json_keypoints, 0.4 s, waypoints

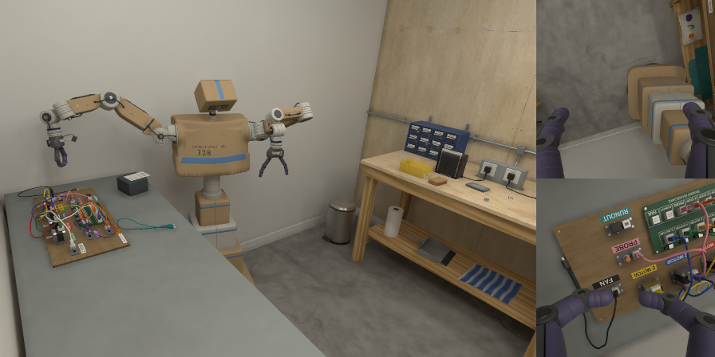R 112 -734 181, 18 10 -98, 98 -8 17, 25, tips 0 -21 130, 0 21 130. L 313 262 145, 0 0 -100, 0 -100 0, 126, tips 0 75 146, 0 -74 147. Base. Camera 1875 -393 814, -86 34 -38, 35 94 6
{"right": {"points": [91.2, -745.8, 298.3, 90.3, -731.7, 177.1, 134.7, -735.6, 184.7], "thumb": [0.0, -21.1, 130.0], "index": [0.0, 20.8, 130.3]}, "left": {"points": [313.2, 262.2, 264.7, 313.1, 189.1, 144.8, 312.9, 335.2, 144.7], "thumb": [0.0, 74.6, 146.0], "index": [0.0, -74.0, 146.6]}, "base": [0.0, 0.0, 0.000]}

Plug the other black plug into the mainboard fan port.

{"right": {"points": [69.2, -752.4, 277.9, 71.0, -747.9, 155.8, 109.5, -724.2, 166.0], "thumb": [0.0, -21.0, 130.0], "index": [0.0, 21.4, 130.3]}, "left": {"points": [312.3, 261.4, 265.2, 312.4, 188.2, 145.3, 312.2, 334.3, 145.1]}, "base": [-0.4, -0.3, 0.001]}
